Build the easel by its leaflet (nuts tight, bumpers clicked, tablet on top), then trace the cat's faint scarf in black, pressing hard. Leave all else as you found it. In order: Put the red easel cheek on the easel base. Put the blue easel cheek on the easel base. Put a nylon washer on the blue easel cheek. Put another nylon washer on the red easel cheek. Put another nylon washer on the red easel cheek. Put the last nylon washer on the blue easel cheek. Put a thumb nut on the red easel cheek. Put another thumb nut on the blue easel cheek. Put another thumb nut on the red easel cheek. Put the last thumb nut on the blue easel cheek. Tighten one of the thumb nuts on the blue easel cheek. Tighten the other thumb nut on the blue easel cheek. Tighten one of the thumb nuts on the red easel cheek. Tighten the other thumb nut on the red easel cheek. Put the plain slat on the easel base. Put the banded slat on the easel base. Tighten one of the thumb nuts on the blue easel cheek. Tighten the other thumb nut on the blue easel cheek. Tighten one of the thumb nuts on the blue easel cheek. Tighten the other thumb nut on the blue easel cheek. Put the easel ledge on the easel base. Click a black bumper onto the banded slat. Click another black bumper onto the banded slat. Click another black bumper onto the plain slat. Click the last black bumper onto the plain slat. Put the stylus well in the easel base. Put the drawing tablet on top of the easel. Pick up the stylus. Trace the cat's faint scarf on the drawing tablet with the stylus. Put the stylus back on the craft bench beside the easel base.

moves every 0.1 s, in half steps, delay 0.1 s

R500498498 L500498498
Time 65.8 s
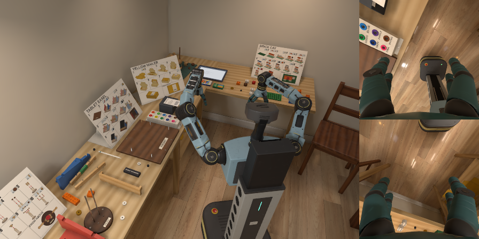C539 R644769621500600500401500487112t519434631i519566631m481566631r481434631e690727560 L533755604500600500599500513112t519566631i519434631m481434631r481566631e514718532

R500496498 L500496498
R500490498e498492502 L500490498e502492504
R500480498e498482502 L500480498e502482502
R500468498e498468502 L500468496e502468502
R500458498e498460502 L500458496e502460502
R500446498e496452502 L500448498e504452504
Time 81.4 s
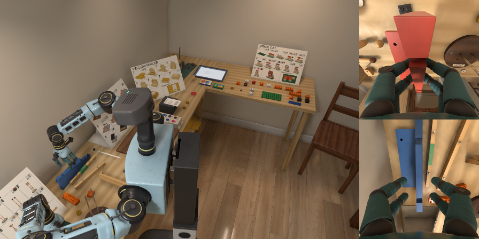C539 R351777486500600500594500466042t519471631i519529631m481529631r481471631e416696519 L383773383524597491535500594011t519513630i519486631m481486631r481513631e406686330

R502578500t500505500i500495500m500495500r500505500
R504568500t500505500i500495500m500495500r500505500
R504552500t500505500i500495500m500495500r500505500
R504530500t500505500i500495500m500495500r500505500
Rt500505500i500495500m500495500r500505500
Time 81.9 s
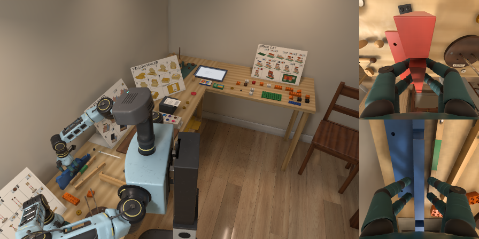C539 R351790486500600500594500466028t519479631i519523631m481523631r481477631e414702516 L382773383524597491535500594011t519513630i519486631m481486631r481513631e406686330

Rt500505500i500495500m500495500r500505500
Rt500505500i500495500m500495500r500505500
Rt500505500i500495500m500495500r500505500
Rt500506500i500495500m500495500r500505500
Rt500500499i500495500m500495500r500505500
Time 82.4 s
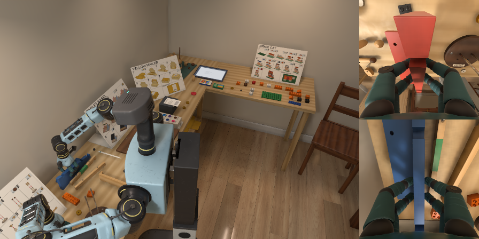C539 R351791486500600500594500466015t519485632i519516631m481516631r481484631e414702516 L382773383524597491535500594011t519513630i519486631m481486631r481513631e406686330

Rt500506497i500492497m500492497r500508497
Rt500518491i500475487m500475487r500524487
Rt500528485i500462475m500462475r500538475
Rt500530482i500459470m500459470r500541470
hold
Rt500529483
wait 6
R504464496500508500500 L497470510500494500500
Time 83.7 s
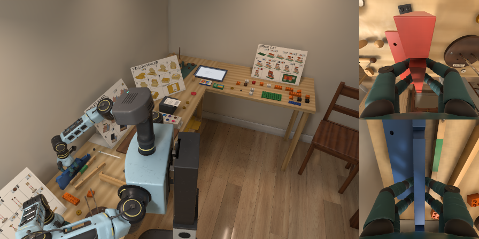C539 R351791486500600500594500466011t519487630i519514631m481514631r481487630e414702516 L382773383524597491535500594011t519513630i519486631m481486631r481513631e406686330

R509432491500518500500 L492440521500488500500
R514406477500540500500e507446511 L487406535500476500500
R521400466500562500500e505442507 L486386543500466500500
R526404458500580500500e504440500 L483372549500458500500
R526410456500586500500 L481366550498454500500t500475486i500542467m500542467
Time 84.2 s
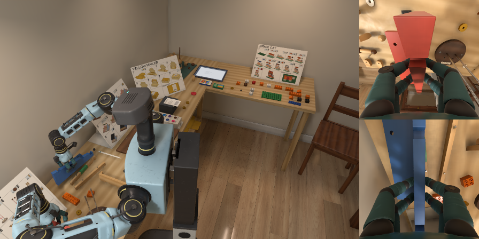C539 R354775481499600499579500439011t519487630i519514631m481514631r481487630e416692519 L379755390525597496517500598011t519513630i519486631m481486631r481513631e407680331

R527416454500588498500 L479362552498454498500
R529418453500588498500 L481364552500456498500
R531416449500584498500t500528484i500459469m500459469e504450484 L483372549500462500500
R531414449500578500500 L486388541500470500500e502458536
R524436462500554500500 L493424527500482500500
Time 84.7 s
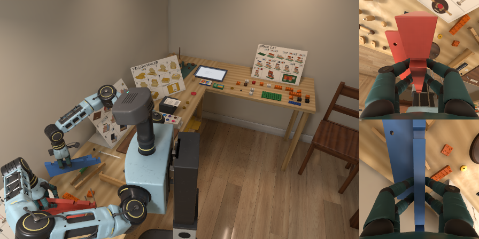C539 R359757471499600500529500404011t519487630i519514631m481514631r481487630e418681518 L375728400526597503487500599011t519513630i519486631m481486631r481513631e408670338

R514464479
hold
hold
R502498498500500498500
hold
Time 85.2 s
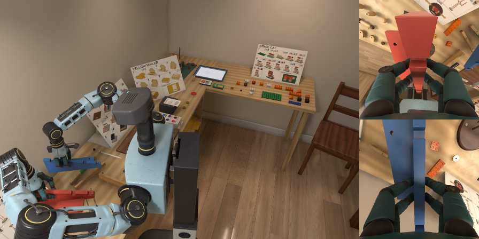C539 R360753469499600500517500401011t519487630i519514631m481514631r481487630e418679517 L374724402526596504483500599011t519513630i519486631m481486631r481513631e408668340

hold
hold
L502496500
hold
R502498500
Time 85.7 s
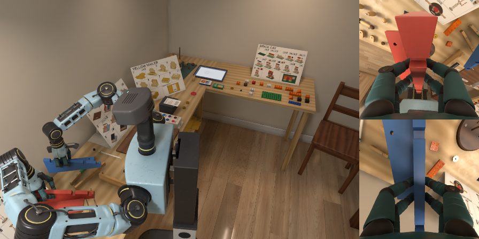C539 R360753468500600500517500401011t519487630i519514631m481514631r481487630e418679516 L374723402526597504483500599011t519513630i519486631m481486631r481513631e408668340

hold
R504498500
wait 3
B499498498
B495492492
Rt500527485 B489483483
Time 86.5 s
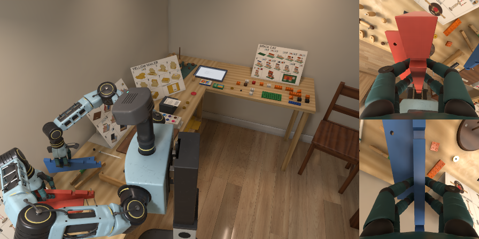C539 R361754470500600500516500401011t519487630i519514631m481514631r481487630e419679518 L374724403526596504484500599011t519513630i519486631m481486631r481513631e408668341

B483474474
B477465465
B472458457
B468451451
B464447446
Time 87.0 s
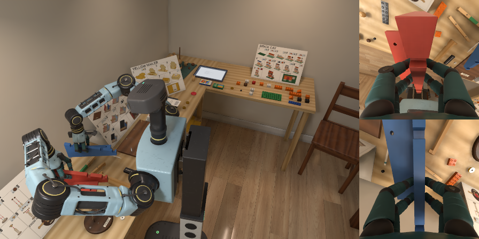C539 R383753503500600500503500400011t519487630i519514631m481514631r481487630e447679543 L387723436526597501497500600011t519513630i519486631m481486631r481513631e413668369

B461443442
B460442439
B460441439
B460441439
B461443442
